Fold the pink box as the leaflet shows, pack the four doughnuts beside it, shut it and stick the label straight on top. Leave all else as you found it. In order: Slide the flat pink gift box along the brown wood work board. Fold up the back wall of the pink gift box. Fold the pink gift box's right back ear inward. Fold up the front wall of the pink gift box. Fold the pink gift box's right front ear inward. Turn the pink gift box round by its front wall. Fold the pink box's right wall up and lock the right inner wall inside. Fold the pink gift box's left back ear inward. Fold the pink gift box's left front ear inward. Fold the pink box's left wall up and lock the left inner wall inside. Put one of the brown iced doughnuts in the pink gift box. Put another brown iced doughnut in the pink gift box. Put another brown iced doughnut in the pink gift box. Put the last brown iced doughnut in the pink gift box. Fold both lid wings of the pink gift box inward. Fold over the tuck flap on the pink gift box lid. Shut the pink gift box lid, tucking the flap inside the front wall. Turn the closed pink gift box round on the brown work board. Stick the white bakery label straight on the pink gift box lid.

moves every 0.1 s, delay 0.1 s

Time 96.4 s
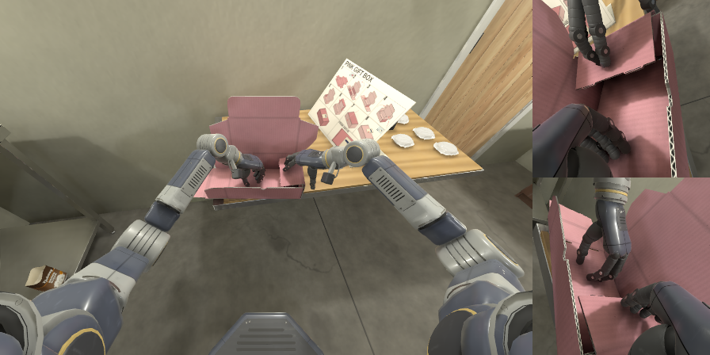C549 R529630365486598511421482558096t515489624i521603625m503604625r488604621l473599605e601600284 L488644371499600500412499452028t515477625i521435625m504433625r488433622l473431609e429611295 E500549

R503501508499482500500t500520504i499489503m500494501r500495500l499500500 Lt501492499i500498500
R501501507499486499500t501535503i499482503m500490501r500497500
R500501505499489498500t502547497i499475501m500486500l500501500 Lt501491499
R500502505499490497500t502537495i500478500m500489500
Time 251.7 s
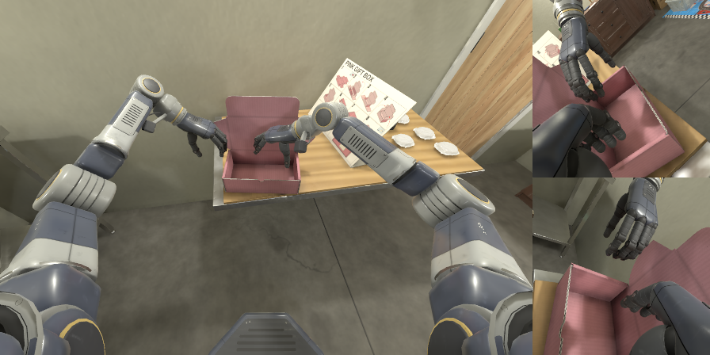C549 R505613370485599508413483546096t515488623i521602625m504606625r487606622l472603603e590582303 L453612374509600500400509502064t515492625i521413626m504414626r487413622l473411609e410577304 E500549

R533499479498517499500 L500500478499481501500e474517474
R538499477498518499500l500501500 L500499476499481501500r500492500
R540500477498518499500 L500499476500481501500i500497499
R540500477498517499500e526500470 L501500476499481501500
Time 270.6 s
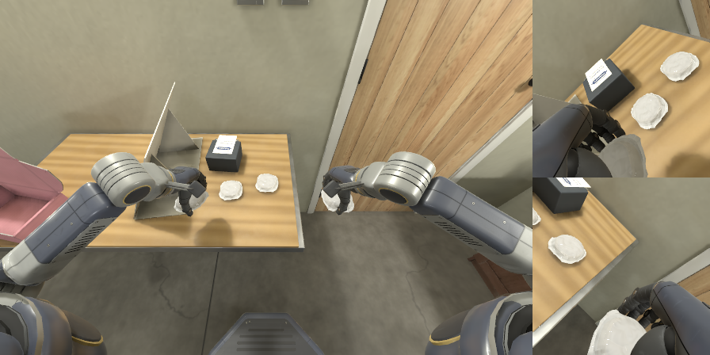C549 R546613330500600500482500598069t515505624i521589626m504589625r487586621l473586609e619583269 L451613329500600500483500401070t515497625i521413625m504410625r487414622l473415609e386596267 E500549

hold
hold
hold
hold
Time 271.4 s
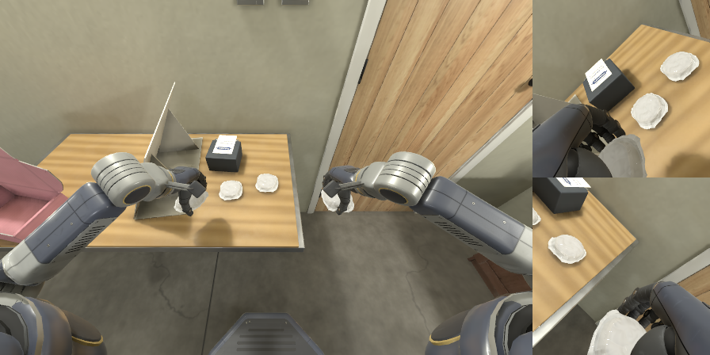C549 R546613330500600500482500598069t515505624i521589626m504589625r487586621l473586609e619583269 L451613329500600500483500401069t516496624i521413625m504410625r487414622l473415609e386596267 E500549

B479500497
B466500496
L500496493 B463500496
B472499497
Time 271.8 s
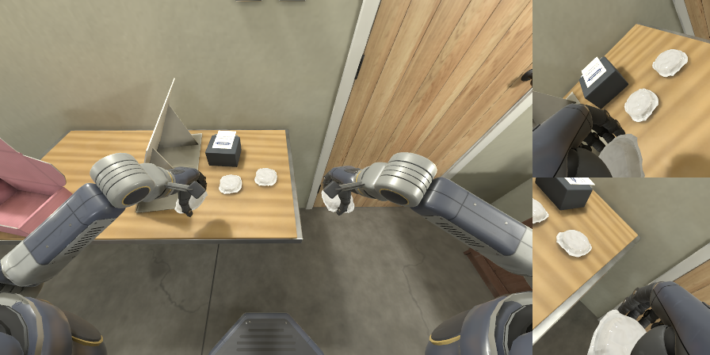C549 R546613329500600500482500598069t515505624i521589626m504589625r487586621l473586609e619583269 L451613328500600500483500401070t515496624i521412625m504410625r487414622l473415609e386596267 E500549

B488500498
B499503499
B501508499
B499513499
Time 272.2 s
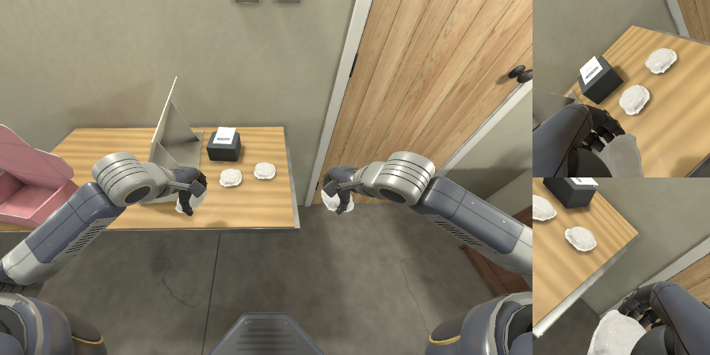C549 R546613330500600500482500598069t515505624i521589626m504589625r487586621l473586609e619583269 L451613330500600500483500401070t515496624i521412625m504410625r487414622l473415609e386596267 E500549

B497518498
B496523497
B495529497
B494533496
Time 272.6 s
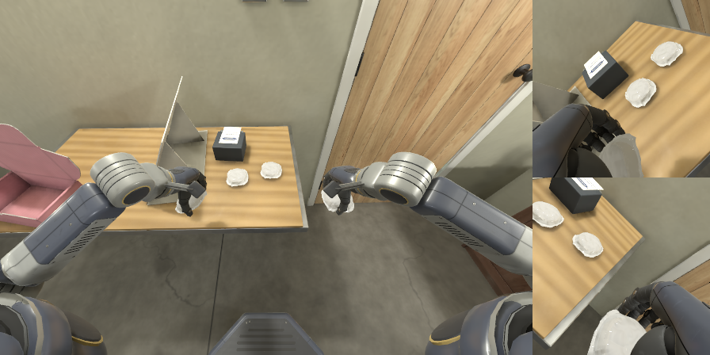C549 R546613330500600500482499598069t515505624i521589626m504589625r487586621l473586609e620583269 L451613329500600500483500401070t515496624i521412625m504410625r487414622l473415609e387596267 E500549

B494537495
B494542495
B493546495
B492550494
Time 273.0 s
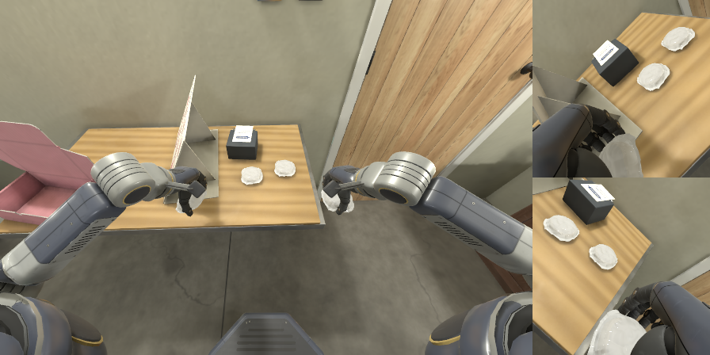C549 R546613330500600500482500598069t515505624i521589626m504589625r487586621l473586609e621583269 L451613329500600500483500401070t515496624i521412625m504410625r487414622l473415609e388596267 E500549

B491554494
B491557493
B490560493
B490563493
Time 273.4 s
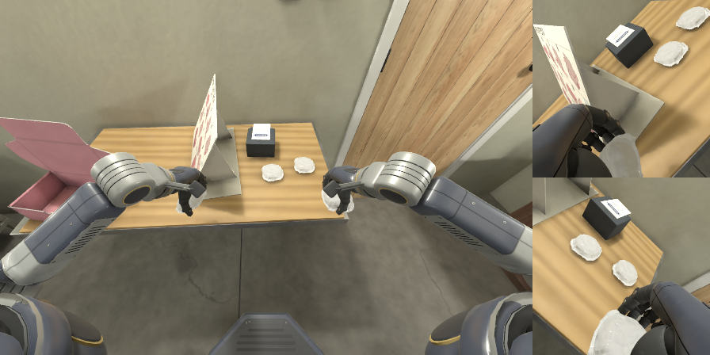C549 R546613330500600500482500598069t515505624i521589626m504589625r487586621l473586609e622583269 L451613329500600500483500401070t515496624i521412625m504410625r487414622l473415609e389596267 E500549

B490566493
B490568492
B489569491
B489571491
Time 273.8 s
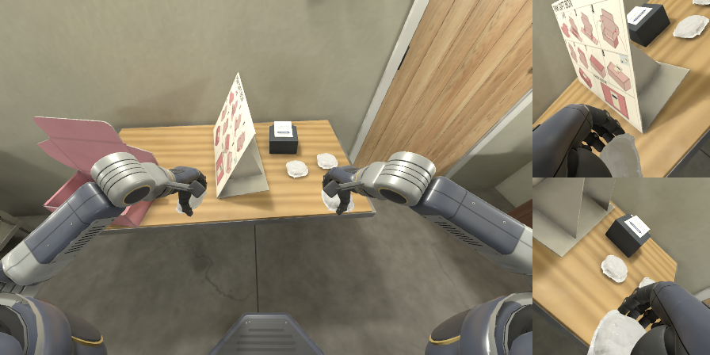C549 R546613330500600500482500598069t515505624i521589626m504589625r487586621l473586609e623583270 L451613329500600500483500401070t515496624i521412625m504410625r487414622l473415609e389596267 E500549

B489572492
B489573492
B488573491
B488574491
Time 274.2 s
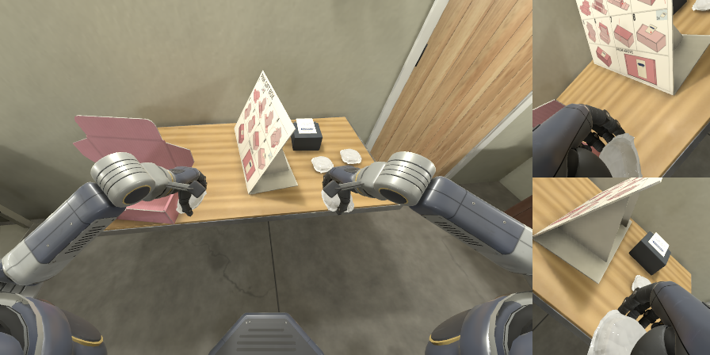C549 R546613330500600500482500598069t515505624i521589626m504589625r487586621l473586609e623583270 L451613329500600500483500401070t515496624i521412625m504410625r487414622l473415609e390596267 E500549

B488573491
B489572492
B489571492
B489570492
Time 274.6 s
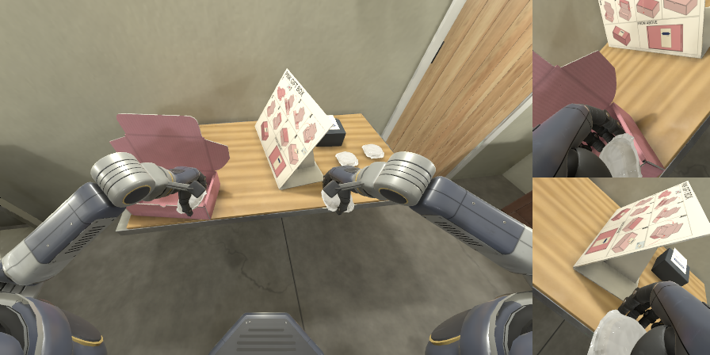C549 R546613330500600500482500598069t515505624i521589626m504589625r487586621l473586609e623583270 L451613329500600500483500401070t515496624i521412625m504410625r487414622l473415609e390596267 E500549

B490568492
B490566492
B490563492
B490560493
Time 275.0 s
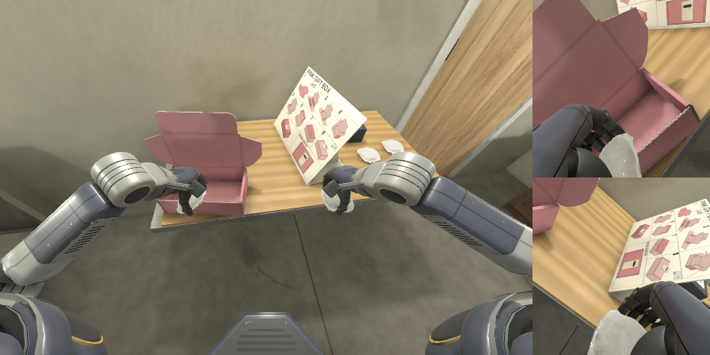C549 R546613330500600500482500598069t515505624i521589626m504589625r487586621l473586609e623583270 L452613329500600500483500401070t515496624i521412625m504410625r487414622l473415609e390596267 E500549

B491557494
B492554494
B492550494
B493546494
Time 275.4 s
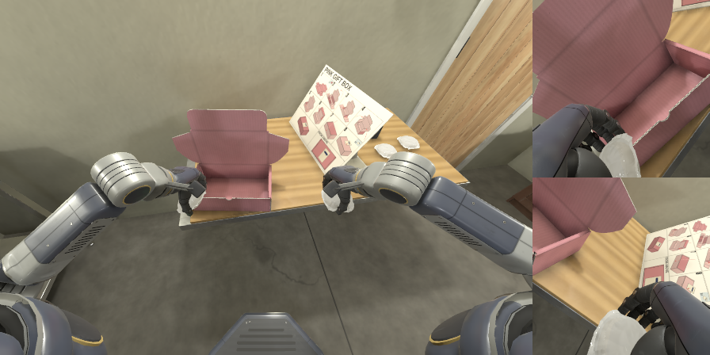C549 R546613330500600500482500598069t515505624i521589626m504589625r487586621l473586609e622583269 L452613329500600500483500401070t515496624i521412625m504410625r487414622l473415609e389596267 E500549

B493542495
B494538495
B494533496
B495529497
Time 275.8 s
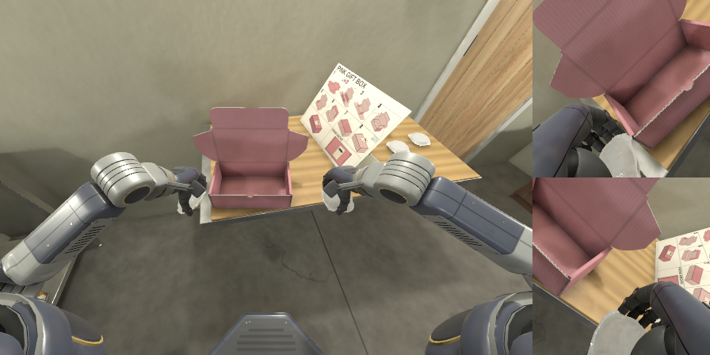C549 R547613330500600500482500598069t515505624i521589626m504589625r487586621l473586609e621583269 L452613329500600500483500401070t515496624i521412625m504410625r487414622l473415609e388596267 E500549

B496524498
B498519498
B498513498
B499508499
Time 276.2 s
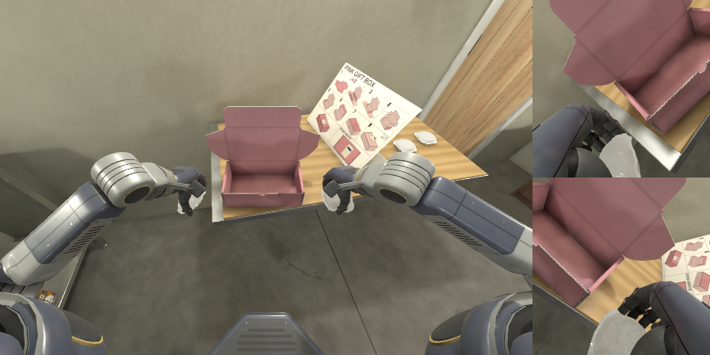C549 R547613330500600500482500598069t515505624i521589626m504589625r487586621l473586609e620583269 L452613329500600500483500401070t515496624i521412625m504410625r487414622l473415609e387596267 E500549

hold
hold
hold
hold
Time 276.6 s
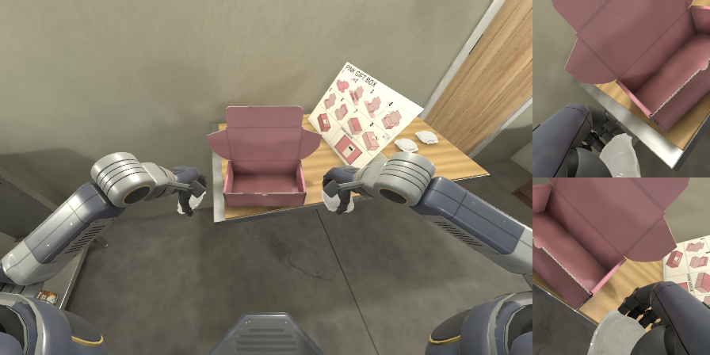C549 R546613330500600500482500598069t515505624i521589626m504589625r487586621l473586609e619583269 L451613329500600500483500401070t515496624i521412625m504410625r487414622l473415609e386596267 E500549

hold
hold
hold
hold
hold
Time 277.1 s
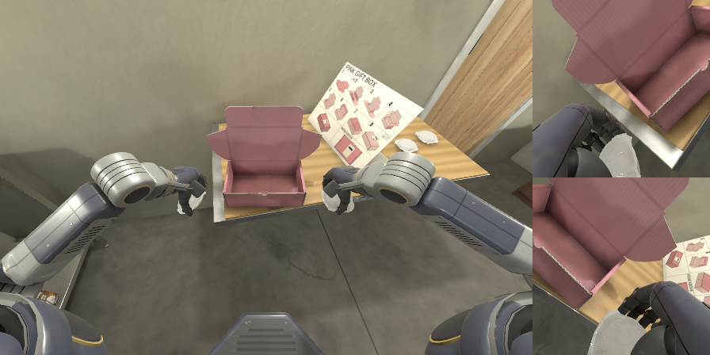C549 R546613330500600500482500598069t515505624i521589626m504589625r487586621l473586609e619583269 L451613329500600500483500401070t515496624i521412625m504410625r487414622l473415609e386596267 E500549

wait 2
R490500506500501501500
R479500514500502501500
R469501521500502501500
R462501525500502501500e473495546
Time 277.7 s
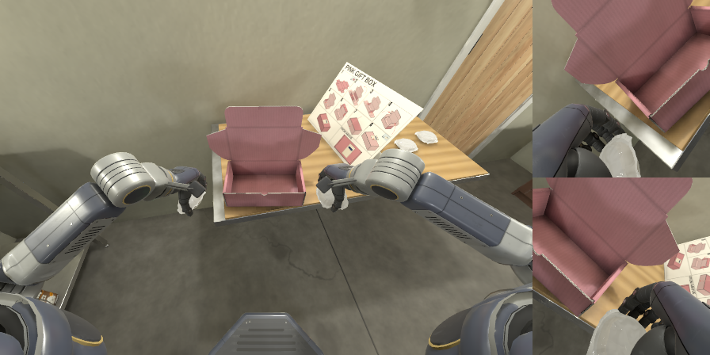C549 R542613333499600500483500599069t515505624i521589626m504589625r487586621l473586609e616583275 L451613329500600500483500401070t515496624i521412625m504410625r487414622l473415609e386596267 E500549

R459501526500502502500
R460501526
R461502527500502502500
R463503528e467496530
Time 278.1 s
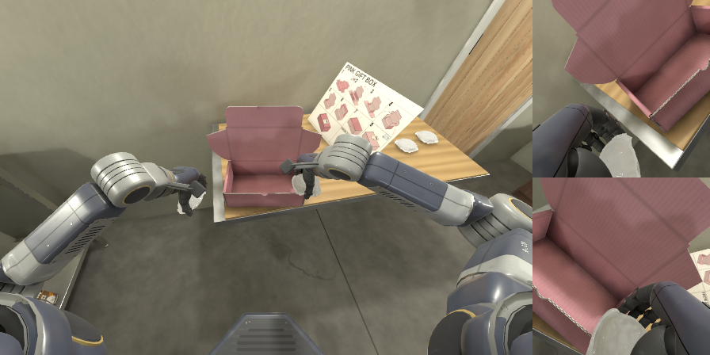C549 R525614344497600499486500599069t515505624i521589626m504589625r487586621l473586609e603582293 L451613329500600500483500401070t515496624i521412625m504410625r487414622l473415609e386596267 E500549

R469507532501502502500e469497524
R476511534501502502500e474501517
R487513529500502502500
R497511522500502502500
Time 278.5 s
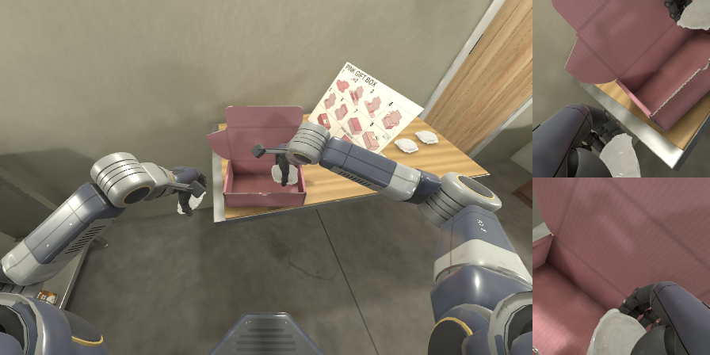C549 R511617359495600499489500599069t515505624i521589626m504589625r487586621l473586609e590581304 L452613329500600500483500401070t515496624i521412625m504410625r487414622l473415609e386596267 E500549

R502506511
R502502503
hold
hold
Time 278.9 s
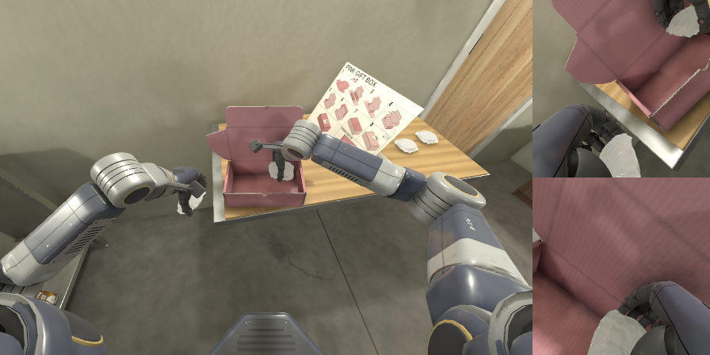C549 R510621365493600499490501600069t515505624i521589626m504589625r487586621l473586609e587582305 L451613329500600500483500401070t515496624i521412625m504410625r487414622l473415609e386596266 E500549

hold
R500512499
R500525499
R500530499e499513495
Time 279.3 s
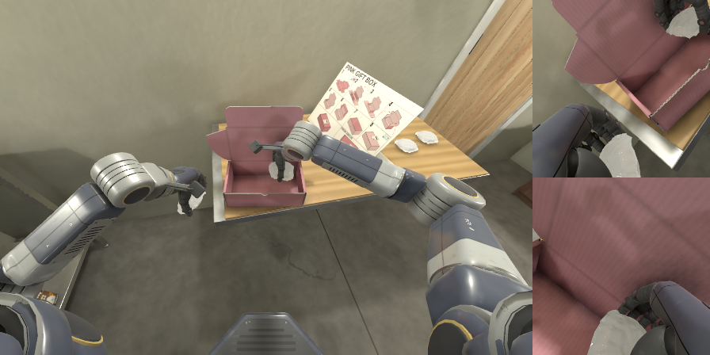C549 R510623365493600499490500600069t515505624i521589626m504589625r487586621l473586609e587584305 L452613329500600500483500401070t515496624i521412625m504410625r487414622l473415609e386596266 E500549

R500530499e500512495
R501530499e499513495
R501528498
R500522499
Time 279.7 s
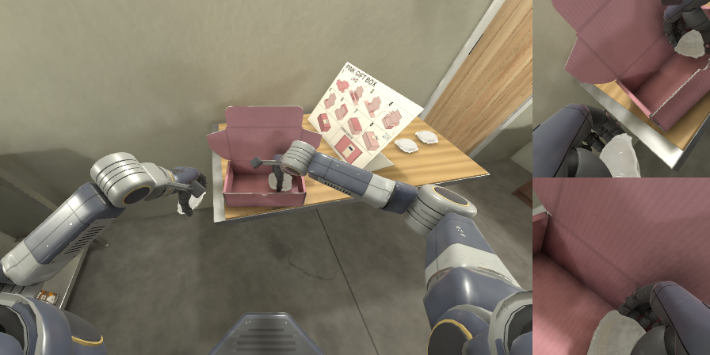C549 R510636365493600499490500600069t515505624i521589626m504589625r487586621l473586609e587589302 L451613329500600500483500401070t515496624i521412625m504410625r487414622l473415609e386596266 E500549

R500516499i500500499m500500499
R500508499t500499501i500502500m500503500r500502501l500503499
Rt500493500i500507500m500507500r500509501l500508498
Rt500491500i500509500m500509500r500512500l500510497
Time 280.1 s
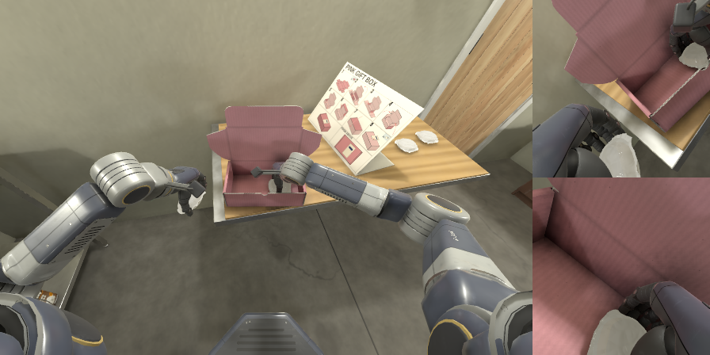C549 R510644365493600499490500600071t515504624i521590625m504590625r487586622l473587609e586593301 L452613329500600500483500401070t515496624i521412625m504410625r487414622l473415609e386596267 E500549

Rt500492500i500507500m500507500r500511499
Rl500504499
Rm500502500
Rl500502499
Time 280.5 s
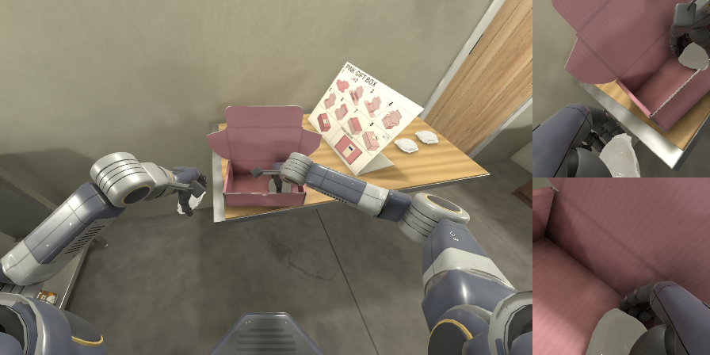C549 R510644365493600499491500600090t515494625i521599625m504598625r487599621l472597606e586593301 L452613329500600500483500401070t515496624i521412625m504410625r487414622l473415609e386596267 E500549

Rt500501500l500502499
Rm500501500
hold
hold
R501488499m500501500
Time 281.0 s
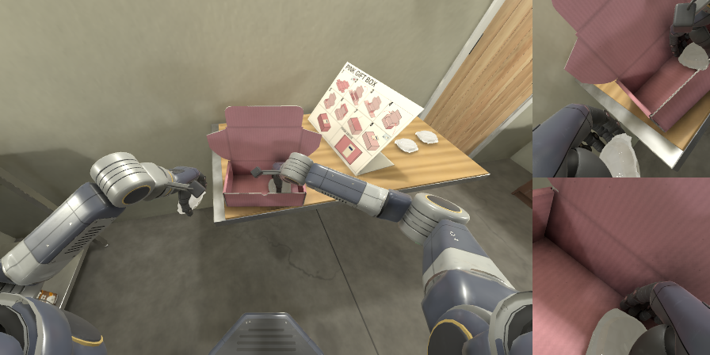C549 R510644365493600499491500600090t515495625i521600625m504599626r487600621l472598605e586593301 L452613329500600500483500401070t515496624i521412625m504410625r487414622l473415609e386596267 E500549

R501475499
R500469499500499499500e502483507
R500467499500498499500e502481508
R502460498500498499500e503478508
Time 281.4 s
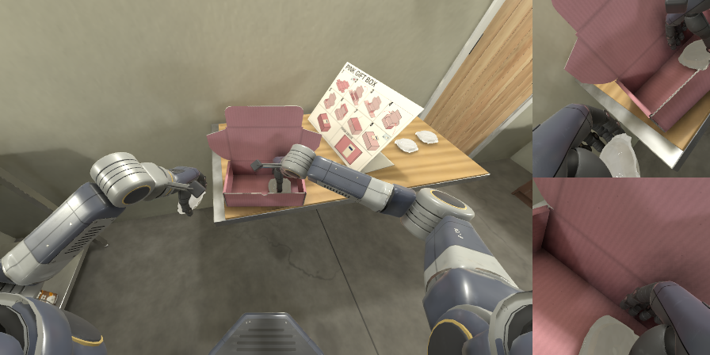C549 R510636365493600499490500600090t515495625i521599625m504600626r487600621l472598605e587589302 L451613329500600500483500401070t515496624i521412625m504410625r487414622l473415609e386596266 E500549

R506455493500499499500m500499500
R517461484500499498500
R528474474500498498500 L502499500
R535486467500498499500e534498476 L511499506500499500500
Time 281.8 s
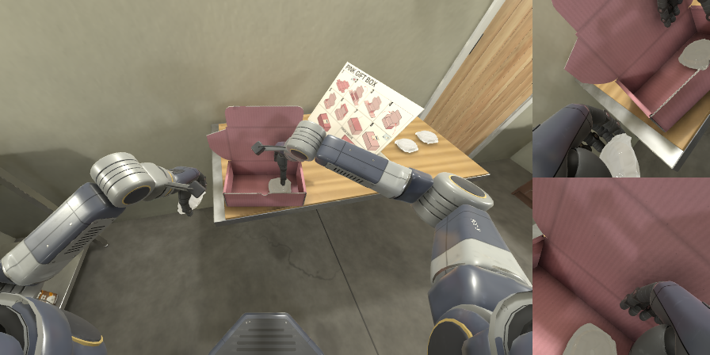C549 R513618362496600499488500599090t515495625i521599625m504599626r487600621l472599605e591581303 L452613329500600500483500401070t515496624i521412625m504410625r487414622l473415609e386596266 E500549

R538494465500498499500e536501470 L522500513500498499500
R539498464e535504465 L532501521500498499500
R539498464500499499500e533505461 L537501526500498499500
R539498464500498498500e531504457 L540500527500498498500
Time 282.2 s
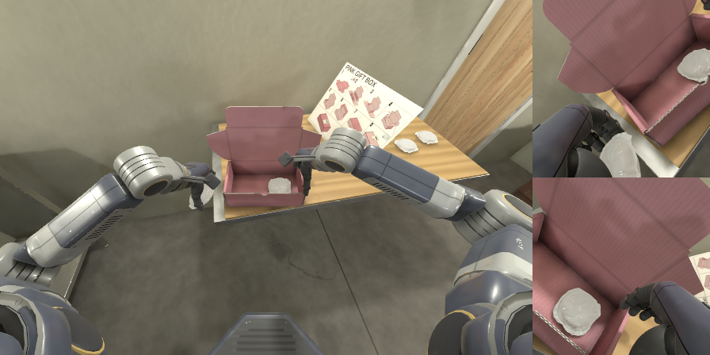C549 R529614347497600500485500599090t515495625i521599625m504599626r487600621l472599605e606581291 L460614335501600499485500401070t515496624i521412625m504410625r487414622l473415609e391595277 E500549

R537498465t500495499i500504500m500505500r500504500l500504498e528503455 L540500527501498498500
R530498471499499499500t500494499i500505499m500506500r500506500l500505497 L539501527501498498500
R521499479499499498500i500504499 L537503529500498498500
R510499489 L531507533500498498500
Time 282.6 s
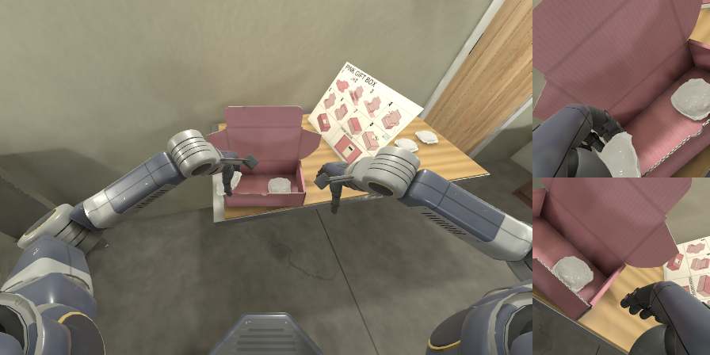C549 R544613333499600500483500599096t515491624i521603625m504603626r487604621l472601604e617583272 L477614347504600499488500401070t515496624i521412625m504410625r487414622l473415609e403592294 E500549

L524512535501498498500e524495518
R500499500500500500500 L512514530501498499500
L502512522501498499500
L498506511
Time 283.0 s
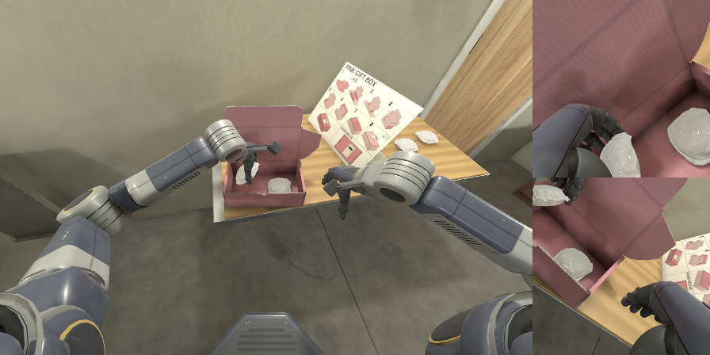C549 R547613330500600500483500598096t515489623i521605624m504605626r487606621l473600604e619583268 L488619361506600499491499400070t515496624i521412625m504410625r487414622l473415609e414590302 E500549

L498501502501499499500
hold
hold
hold
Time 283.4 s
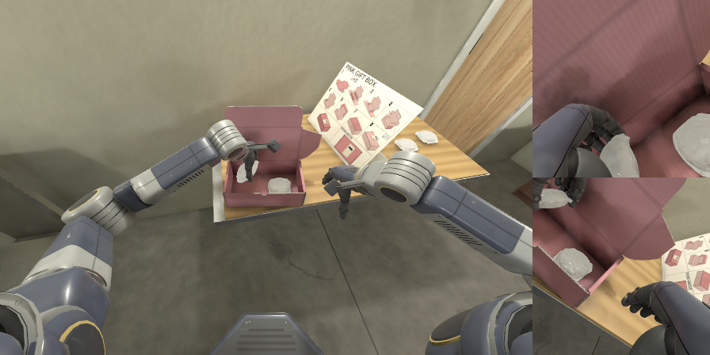C549 R547613331500600500483500598096t515489623i521605624m504605626r487606621l473600604e619583268 L488621365507600500492500400070t515496624i521412625m504410625r487414622l473415609e415591303 E500549

hold
hold
L499499499
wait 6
L500512499
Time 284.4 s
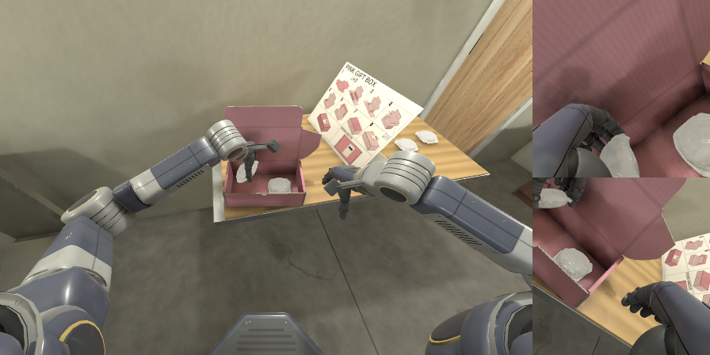C549 R547613331500600500483500598096t515489623i521605624m504605626r487606621l473600604e619583268 L487621365507600500492500400070t515496624i521412625m504410625r487414622l473415609e414591302 E500549

L501525499
L500531499
L499530499500501500500e500512492
L499530499e500511493
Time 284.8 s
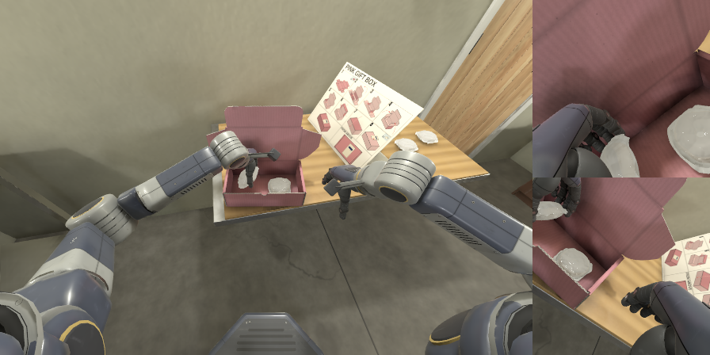C549 R547613331500600500483500598096t515489623i521605624m504605626r487606621l473600604e619583268 L488629365507600499492500400070t515496624i521412625m504410625r487414622l473415609e415595300 E500549

L500528499e501512493
L500523499e502510494
L499516499
L500508499t500501500i500497500m500498500r500498500l499497499
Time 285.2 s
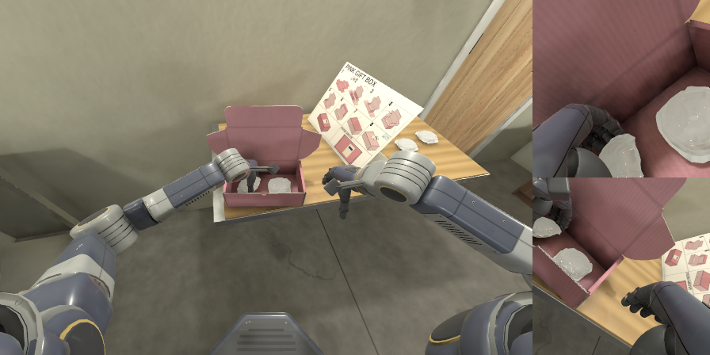C549 R547613331500600500483500598096t515489623i521605624m504605626r487606621l473600604e619583268 L488642365507600499492500400070t515496624i521412625m504411625r487414622l473415609e415600297 E500549

Lt500506500i500492500m500494500r500491500l499491498
Lt500509500i500490500m500491500r500487500l500489497
Li500492500m500492500r501489500
Lt499504500m500496500l500495498
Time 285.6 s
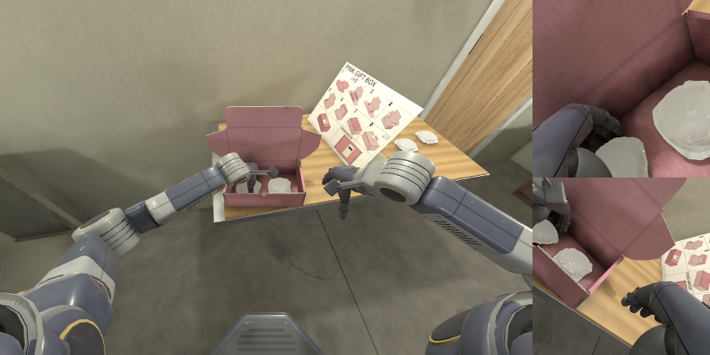C549 R547613331500600500483500598096t515489623i521605624m504605626r487606621l473600604e619583268 L488644365507600499492500400083t516503624i521405625m504405626r487405622l472406607e415601296 E500549

Lt500501500r500498500
hold
Lt500499500r500501500
hold
Lm501499499
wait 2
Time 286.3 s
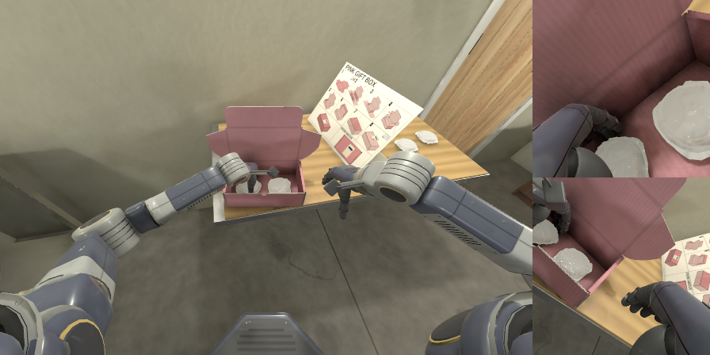C549 R547613331500600500483500598096t515489623i521605624m504605626r487606621l473600604e619583268 L488644365507600499492500400090t515506624i521401625m504401625r488400622l472401605e415601296 E500549

L499491499m500499500
L499479499
L499471499
L500468499500501501500e499484510
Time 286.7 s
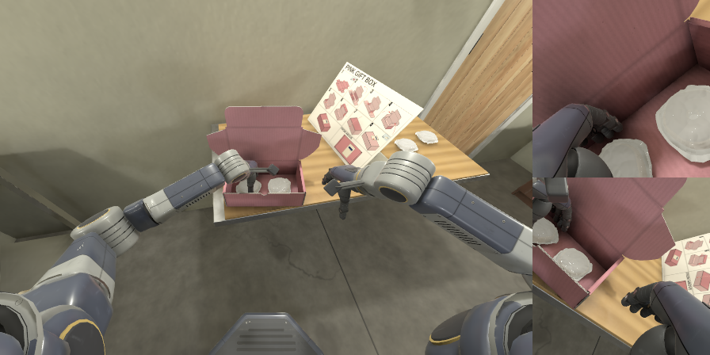C549 R547613331500600500483500598096t515489623i521605624m504605626r487606621l473600604e619583268 L488640365507600499492500400090t515506624i521401625m505400625r488400622l472401605e415600297 E500549

L499462498500502501500e498480512
L497455496500502501500e497477512
L488459488500502501500e489483503
L476470477500502501500e479491491
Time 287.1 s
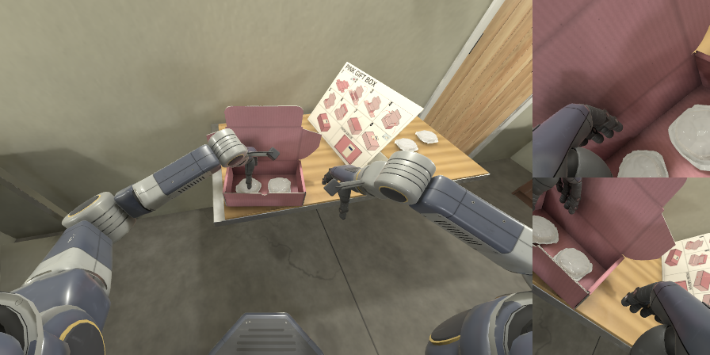C549 R547613331500600500483500598096t515489623i521605624m504605626r487606621l473600604e619583268 L487623364505600499490500401090t515506624i521401625m504400625r488400622l472401605e414592301 E500549

L467483468500502501500m500501500
L464491465500502502500
L463497464
L463498464500501501500e470508464
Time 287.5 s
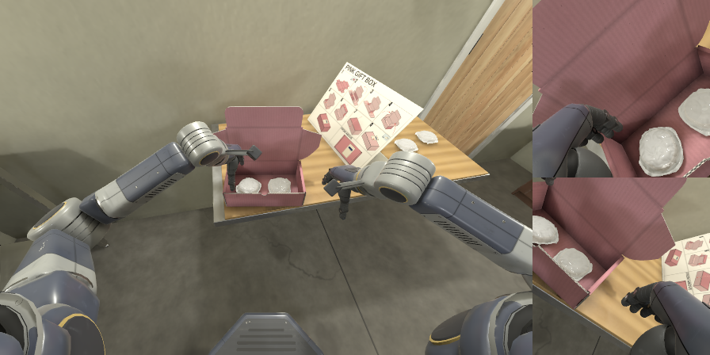C549 R547613331500600500483500598096t515489623i521605624m504605626r487606621l473600604e619583268 L475615352503600500487501401090t515506624i521401625m504401625r488400622l472401605e403591294 E500549

L463498464500502501500e470506460
L463498463499502502500t500501500i500499500m500498500r500499500l500499499
L468498468499502502500t500506499i500494499m500494500r500494500l500495497
L476499476
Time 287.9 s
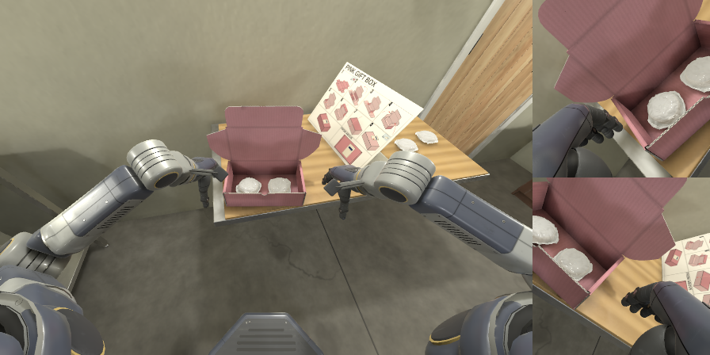C549 R547613331500600500483500598096t515489623i521605624m504605626r487606621l473600604e619583268 L459613337501600500485501401091t515506624i521400625m504401625r488400622l472401605e390595277 E500549

L487499487500501501500
L495500495
hold
R500500499 Ll499498499
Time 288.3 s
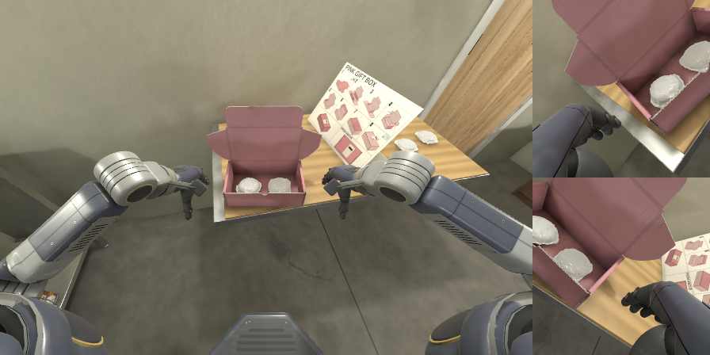C549 R547613331500600500483500598096t515489623i521605624m504605626r487606621l473600604e619583269 L452613330500600501483501401096t515512623i521395624m504395625r488394622l473398604e387596268 E500549

hold
L500499499
hold
hold
hold
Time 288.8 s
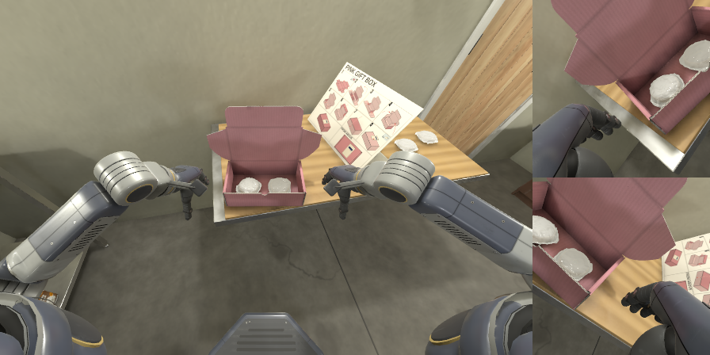C549 R547613331500600500483500598096t515489623i521605624m504605626r487606621l473600604e619583268 L452613330500600500483500401096t515512623i521395624m504395625r488394622l472397603e387596268 E500549

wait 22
B500497500
B501492501
B502485503
B503479504
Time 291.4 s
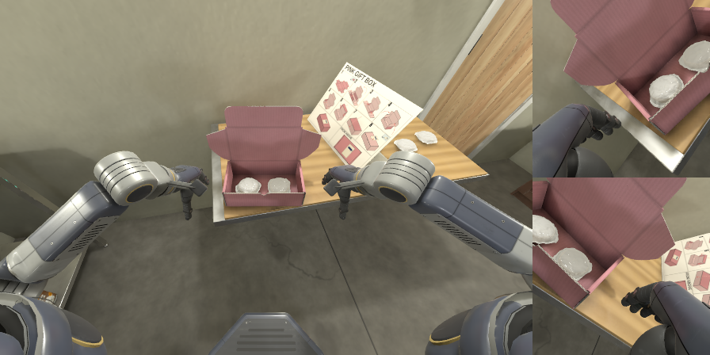C549 R547613331500600500483500598096t515489623i521605624m504605626r487606621l473600604e620583269 L452613330500600500483500401096t515512623i521395624m504395625r488394622l472397603e387596268 E500549

B503473504
B504467504
B504462506
B505457507
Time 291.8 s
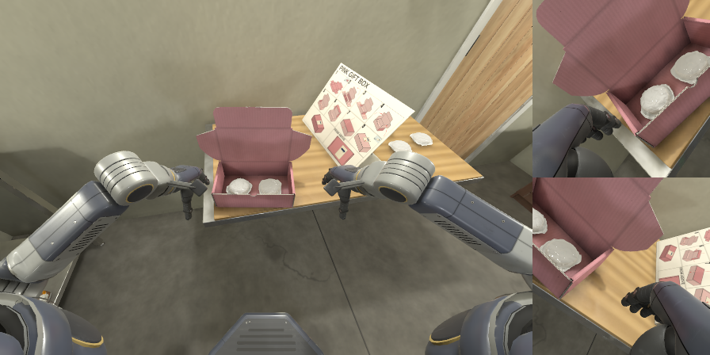C549 R547613331500600500483500598096t515489623i521605624m504605626r487606621l473600604e620583268 L452613330500600500483500401096t515512623i521395624m504395625r488394622l472397603e387596268 E500549

B506452507
B507447508
B507443509
B507440509
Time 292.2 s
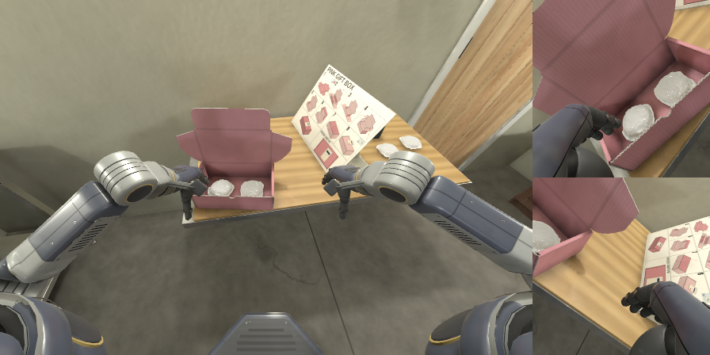C549 R547613331500600500483500598096t515489623i521605624m504605626r487606621l473600604e619583269 L452613331500600500483500401096t515512623i521395624m504395625r488394622l472397603e387596268 E500549

B508437510
B508434510
B508431511
B509429511
